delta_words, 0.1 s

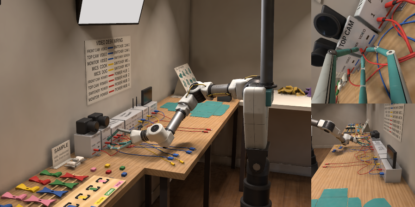R -245 676 1988, -89 31 34, 29 95 -11, 27, tips 0 -23 200, 17 8 199, -16 9 198. Base. Camera 717, 0 22 98, 100 0 0

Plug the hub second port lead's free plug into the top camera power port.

R right 1 down 1 near 1 close 1t500503500i501500500m499501501 B500500500
